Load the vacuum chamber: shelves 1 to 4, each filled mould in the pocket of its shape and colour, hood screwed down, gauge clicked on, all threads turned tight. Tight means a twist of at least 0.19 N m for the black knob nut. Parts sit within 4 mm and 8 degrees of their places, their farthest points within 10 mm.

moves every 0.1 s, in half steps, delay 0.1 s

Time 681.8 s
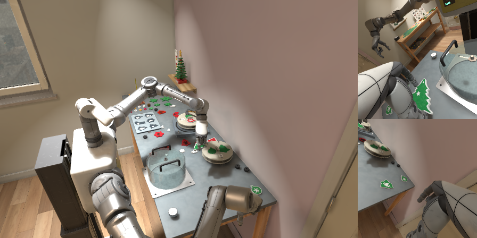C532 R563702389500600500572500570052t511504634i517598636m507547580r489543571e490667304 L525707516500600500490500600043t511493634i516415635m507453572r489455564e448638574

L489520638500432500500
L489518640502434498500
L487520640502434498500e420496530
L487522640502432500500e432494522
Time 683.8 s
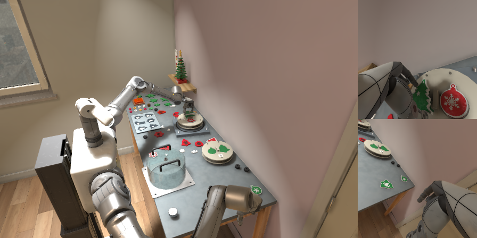C532 R563702390500600500572500570052t511504634i517598636m507547580r489543571e490667304 L516728647500600499427500432043t511493634i516415635m507453572r489455564e428642585

L501498504502496500500
hold
hold
hold
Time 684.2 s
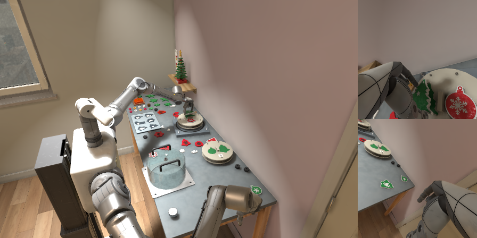C532 R563702390500600500572500570052t511504634i517598636m507547580r489543571e490667304 L517728649500600500429500430043t511493634i516415635m507453572r489455564e430644584

L498498498
L499498496
hold
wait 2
L500504502500498500500
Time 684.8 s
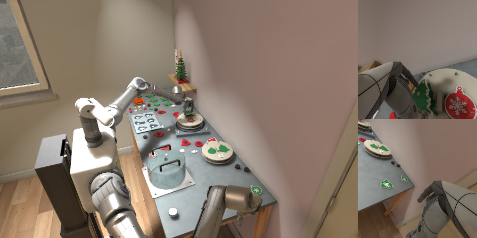C532 R563702390500600500572500570052t511504634i517598636m507547580r489543571e490667304 L517728649500600500429500430043t511493634i516415635m507453572r489455564e430644584

L501512504500496500500
L502522502
L498526500
L497524495
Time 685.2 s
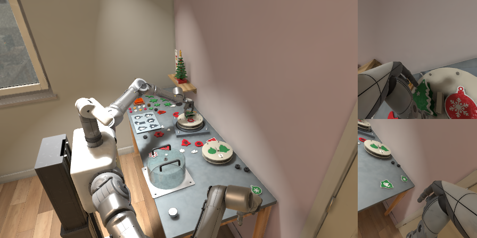C532 R563702390500600500572500570052t511504634i517598636m507547580r489543571e490667304 L517731649500600500430500428043t511493634i516415635m507453572r489455564e432646584

L496516497t501496500i500504500
L498510498t500499500i500501500
Lt500501500i500499500
L498500498
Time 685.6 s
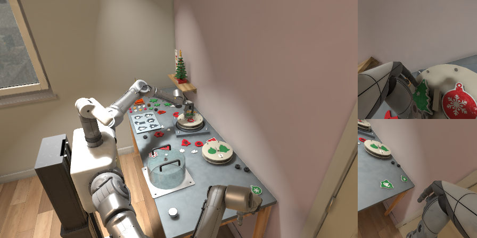C532 R563702390500600500572500570052t511504634i517598636m507547580r489543571e490667304 L517735649500600500430500429043t511493634i516414635m507453572r489455564e433648584

Lt500501500i500499500
Lt500501500i500499500
Lt499503500i500497500
Li500496500m500500501r500500501
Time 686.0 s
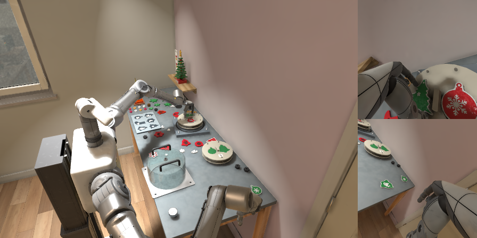C532 R563702390500600500572500570052t511504634i517598636m507547580r489543571e490667304 L517735649500600500430500429046t511495634i516412635m507453572r489455564e433649584

Li500493500m500500505r500501504
L498494498i500494500m500500506r500501505
L496484497t500499500m500500506r500501505
L494468497
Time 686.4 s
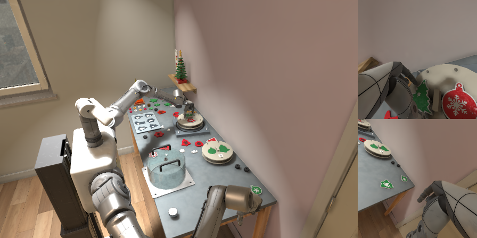C532 R563702390500600500572500570052t511504634i517598636m507547580r489543571e490667304 L517735649500600500430500428051t511497634i516406635m507453577r489456568e433648584

L489442494t500498500r500500502e484466500
L479416491t500498500m499500501e469450501
L468394487t500498500e451440503
L460384484e439438501
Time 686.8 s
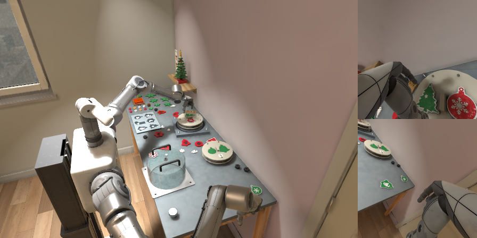C532 R563702390500600500572500570052t511504634i517598636m507547580r489543571e490666304 L515722649500600500430500428050t511495634i516405635m507453580r489456571e428641584

L460388484e441446499
L464402486e450458496
L475430490
L485456494
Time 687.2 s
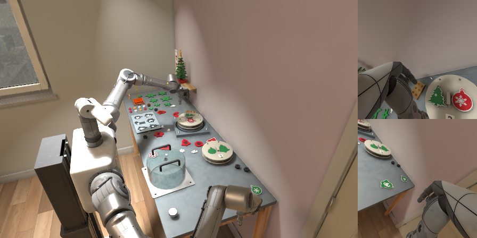C532 R563702390500600500572500570052t511504634i517598636m507547580r489543571e490667304 L507700646500600501430501428049t511494634i516405635m506453580r489456571e413629584

L492480497
L496492497
hold
hold
hold
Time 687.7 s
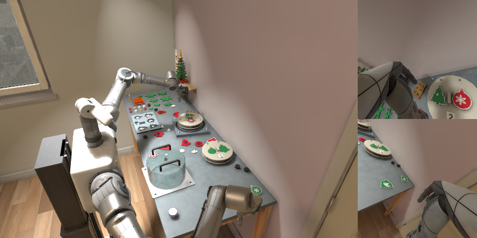C532 R563702390500600500572500570052t511504634i517598636m507547580r489543571e490667304 L506697645500600500430500428049t511494634i516405635m506453580r489456571e412628584

B501507500
B503519500
B506533500
B508545500
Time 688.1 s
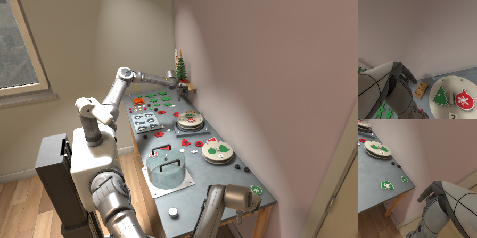C532 R562703395500600501572499570052t511504634i517598636m507547580r489543571e489667310 L505696651500600501430500429049t511494634i516405635m506453580r489456571e411628591

B510555501
B511562501
L496498499 B511564501
B511564501
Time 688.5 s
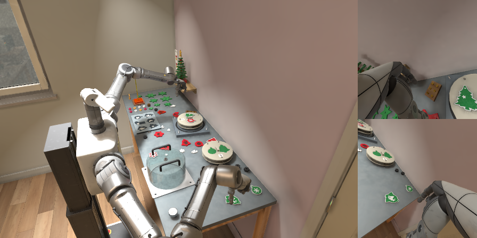C532 R558702421500600500571500570052t511504634i517598636m507547580r489543571e485667335 L501698677500600500430500428049t511494634i516405635m506453580r489456571e406628615

B510562501
B509556501
B508546501
B506534501
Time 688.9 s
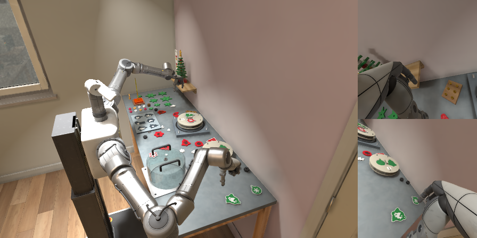C532 R554702443500600500571500570052t511504634i517598636m507547580r489543571e482667353 L496698698500600500430500428049t511494634i516405635m506453580r489456571e403628634

B504521500
hold
hold
hold
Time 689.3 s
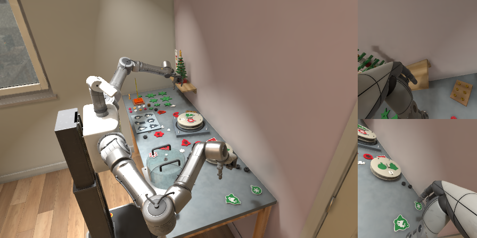C532 R553702450500600500571500570052t511504634i517598636m507547580r489543571e480666363 L495698705500600500430500428049t511494634i516405635m506453580r489456571e401628644

hold
hold
hold
hold
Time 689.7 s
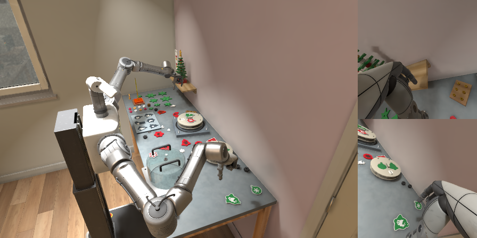C532 R554702450500600500571500570052t511504634i517598636m507547580r489543571e481667363 L495697705500600500430500428049t511494634i516405635m506453580r489456571e401628643

hold
hold
L498498498e503512505
Le497528510
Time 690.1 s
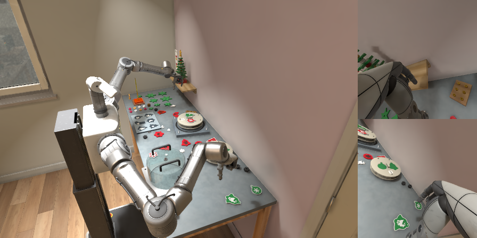C532 R554702449500600500571500570052t511504634i517598636m507547580r489543571e481667363 L495697705500600500430500428049t511494634i516405635m506453580r489456571e401628643

Le492538513
Le492540513
Le494538511
Le497536510
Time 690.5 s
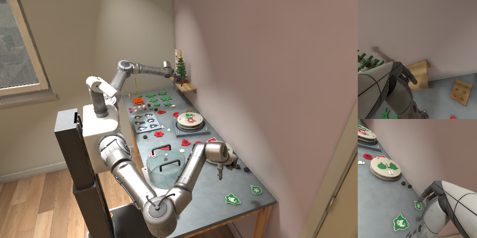C532 R554702450500600500571500570052t511504634i517598636m507547580r489543571e481667363 L495697705500600500430500428049t511494634i516405635m506453580r489456571e399634646

Le498540510
Le498544510
Le501542508
Le501538506
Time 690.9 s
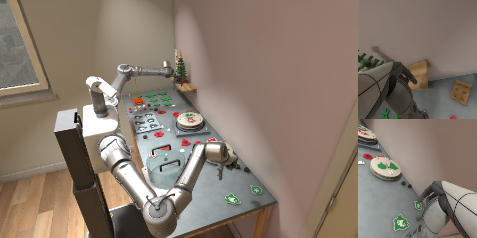C532 R554702450500600500571500570052t511504634i517598636m507547580r489543571e481667363 L495697705500600500430500428049t511494634i516405635m506453580r489456571e397642648

Le505542507
Le507548507
Le507548505
hold
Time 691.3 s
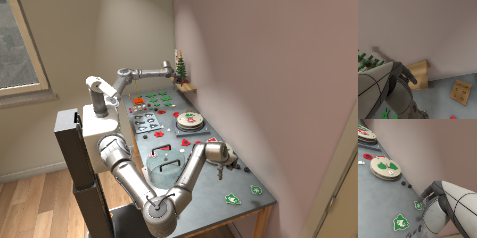C532 R554702450500600500571500570052t511504634i517598636m507547580r489543571e481667363 L495697705500600500430500428049t511494634i516405635m506453580r489456571e396650649

hold
hold
hold
L504500484500502500500i500502500
L511504465500504500500t500497500i500506500
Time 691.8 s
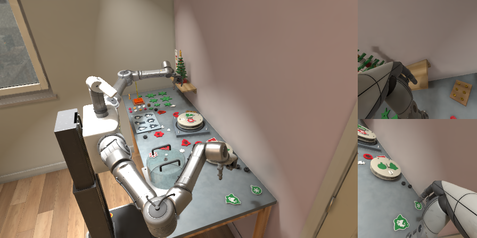C532 R554702450500600500571500570052t511504634i517598636m507547580r489543571e481667363 L495698705500600500430500428049t511494634i516405635m506453580r489456571e396653649

L524512435500506500500t501493500i500509500
L534516408500508500500t501490500i500510500
L544522385500512500500t501490500i500510500
L550524374500514500500t501491500i500511500
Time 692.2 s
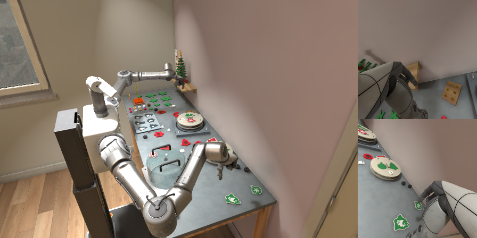C532 R554702450500600500571500570052t511504634i517598636m507547580r489543571e481667363 L501700691500600500427500432036t513486634i516415635m506453580r489456571e396655650

L550528372498512500500t501492500i500505500
L550526372498512500500t501493500i500505500
L550526370498514500500t499502500
L550526370498514500500t500498499i501509499m500500498r500500498
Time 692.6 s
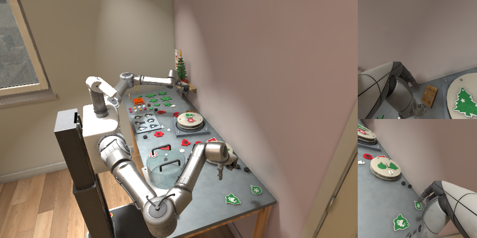C532 R554702449500600500571500570052t511504634i517598636m507547580r489543571e481667363 L510706668500600501422500437024t514478634i516422635m506453580r489456571e400658649

L550528370498514500500t500498500i500501500m500500501r500500501e562526489
L552528370500514500500t500498500i500501500r500500501
L552526372500514500500t500494499i500503499m500500499r500500499
L550526372498512500500t500498500i499499500m500499500r499500500
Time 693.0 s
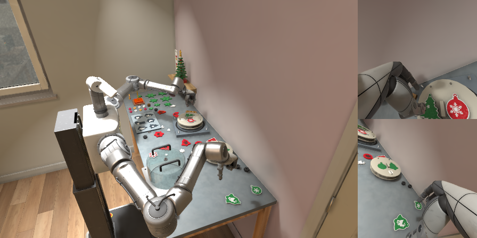C532 R554702449500600500571500570052t511504634i517598636m507547580r489543571e481667363 L521711642500600501416500445020t514476634i517426635m506454580r489456571e412664647

L550526372498512500500t500497500i500502500r500501500
L550526372500514500500t500500501i499497501r500500501e585532462
L550526372500514500500m500500501e586530456
L550526372500512500500e589530449
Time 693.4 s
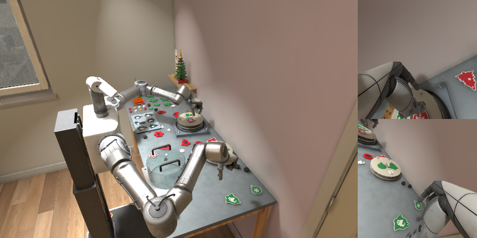C532 R554702449500600500571500570052t511504634i517598636m507547580r489543571e481666363 L533718612500600500411500454018t515473634i516426636m506453580r489457571e432673639

L550526372498512498500e585532444
L548526372498514498500
L550524374500514498500
L548526374500514500500
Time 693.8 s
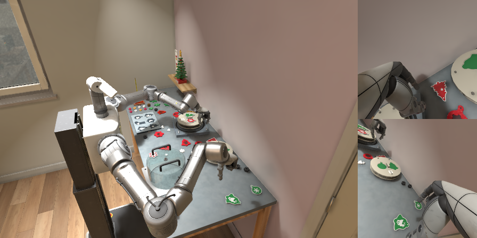C532 R554702449500600500571500570052t511504634i517598636m507547580r489543571e481667363 L544723586500600500407500463018t515473635i516425636m507453580r489456571e449679627

L550526374500512500500e579520417
L550526374500512500500e572518414
L544524383498512498500e566514415
L538522397498512498500
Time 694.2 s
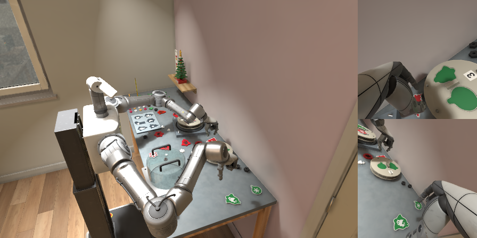C532 R554702449500600500571500570052t511504634i517598636m507547580r489543571e481667363 L553728563499600501405499470018t515473635i516425636m507453580r489456571e461682614

L528514425498508498500
L517508454500504498500
L507502481500502498500
L501500496
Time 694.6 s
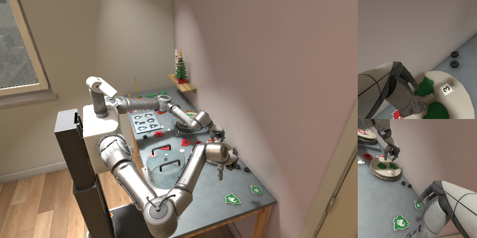C532 R554702449500600500571500570052t511504634i517598636m507547580r489543571e481667363 L560732546499600500403500476018t515473635i516425636m507453580r489456571e469684601

hold
hold
hold
hold
L495498503
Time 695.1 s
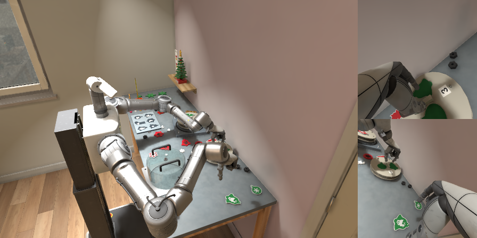C532 R554702449500600500571500570052t511504634i517598636m507547580r489543571e481667363 L561732545500600500403500476018t515473635i516425636m507453580r489456571e469684600

L495498505
hold
hold
hold
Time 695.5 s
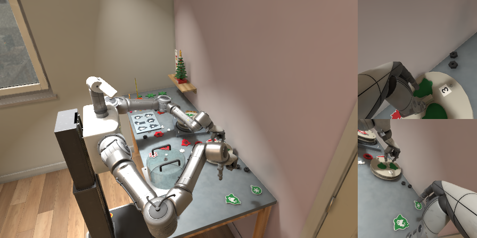C532 R554702449500600500571500570052t511504634i517598636m507547580r489543571e481667363 L560732546500600500403500476018t515473635i516425636m507453580r489456571e469684601

L498508502
L498522502
L496534499498502500500
L496538499t500497500i500503500
L498534500t501494500i500507500
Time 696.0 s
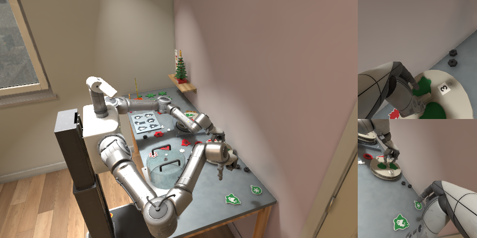C532 R554702449500600500571500570052t511504634i517598636m507547580r489543571e481667363 L560737546500600500403500476018t515473635i516425636m507453580r489456571e469687601

L498526502t501494500
L498514502t501495500i500507500
Lt501495500i501507500
Lt501495500i501507500
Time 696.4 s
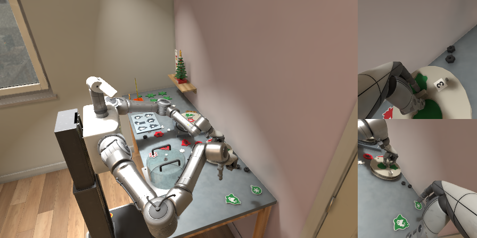C532 R554702449500600500571500570052t511504634i517598636m507547580r489543571e481667363 L560742546500600500403500477009t516467635i516432636m507453580r489456571e468690600

Lt501495500i501507500
Lt501495500i501507500
Lt501491497i502510496
Lt503475489i505526487m500500497r500500497
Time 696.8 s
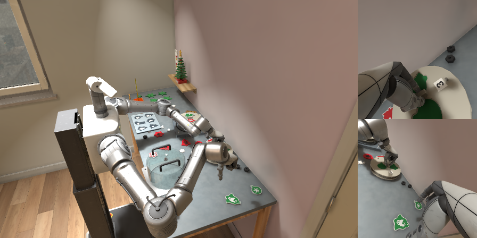C532 R554702449500600500571500570052t511504634i517598636m507547580r489543571e481667363 L560742546500600500403500477001t516463635i517438637m506453580r489456571e468690600

Lt505460479i508539475
Lt506457476i509542473m500500496r500500497
Lt506457476m500500497r500500497
Lt506457476m500500497r500500497
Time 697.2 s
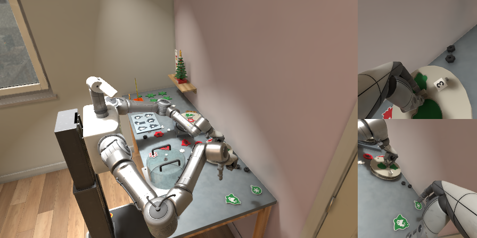C532 R554702449500600500571500570052t511504634i517598636m507547580r489543571e481667363 L560743546500600500403500477000t517461634i517440635m507453576r489456568e468690600

Lt505458477m500500497r500500497
L498490502t505459477i509543473m500500497r500499497
L498478502t505459477m500500497r500499497
L493462509500504500500t505459477m500500497r500499497
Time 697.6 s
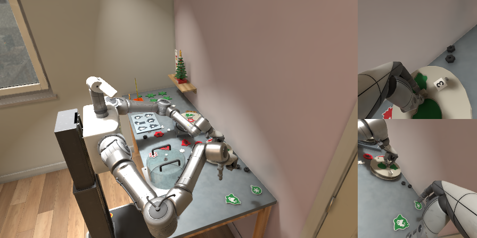C532 R554702449500600500571500570052t511504634i517598636m507547580r489543571e481667363 L560742546500600500403500477000t517460634i518439636m507453573r489456564e468690600

L486452522500512500500t505459477m500500497e493466529
L474448551500526500500t505459477i509543472m500500497r500499498
L460452587500544500500t505459477m500499497
L446458615500556500500t505459477r500498499
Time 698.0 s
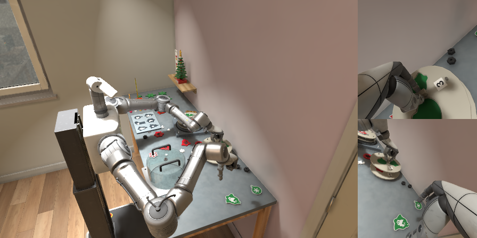C532 R554702449500600500571500570052t511504634i517598636m507547580r489543571e481666363 L558734550500600500401500486000t517460634i518439636m507452570r489455561e465685607

L440460624500562502500t505459477
L440458624500564502500t505459477e411434594
L443458623498566502500t505459477
L442460625498564500500t505460477
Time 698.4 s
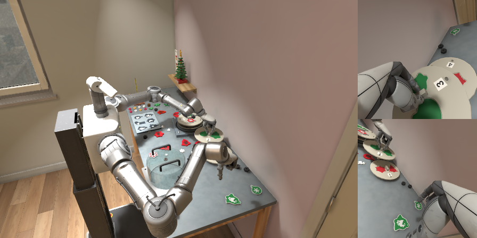C532 R554702450500600500571500570052t511504634i517598636m507547580r489543571e481666363 L547727573500600501404499527000t517460633i518439636m507451568r489453560e448675628

L442466627498564500500t505460477
L442474629500564502500t505460478
L442480627500566502500t505460478
L440486626498568502500t505460478
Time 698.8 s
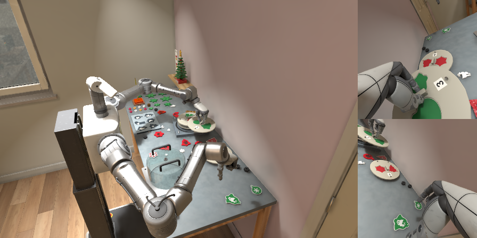C532 R554702449500600500571500570052t511504634i517598636m507547580r489543571e481666363 L535720602500600501429499570000t517460633i518438636m507451568r489453560e432665640

L438492624498568502500t505460478
L441500620500564502500t505460478
L447510609500558502500t505460478
L456518586500546502500t505460478
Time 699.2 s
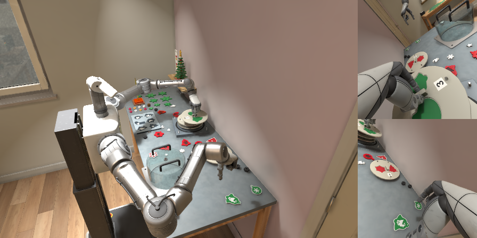C532 R554702449500600500571500570052t511504634i517598636m507547580r489543571e481666363 L524719624501600500462500592000t517460633i518438636m507451568r489453560e431667640

L469518558500532502500t505460478e535502481
L483510530502518502500t505460478
L492502511t505460478
L496498501t505461478
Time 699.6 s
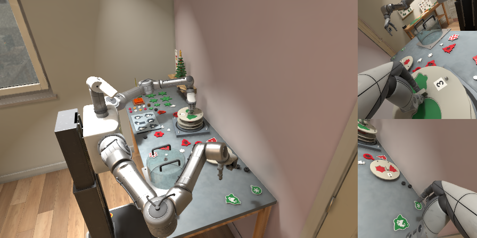C532 R554702450500600500571500570052t511504634i517598636m507547580r489543571e481667363 L518723637500600499485501599000t517460633i518438636m507451568r489453560e436667637

Lt505461478
Lt505461478
Lt505461478
Lt505461478
